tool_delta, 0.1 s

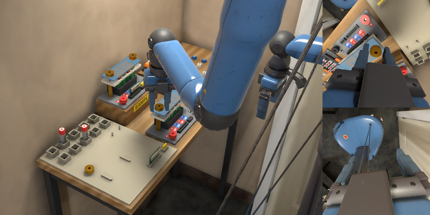R 363 777 1067, 0 100 0, 58 0 82, 94. L 18 769 1046, -1 100 1, -99 -1 -15, 35. Base. Camera 876, 2 60 80, 100 -3 0

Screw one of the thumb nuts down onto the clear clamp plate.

R500500500 L500500500500500500487
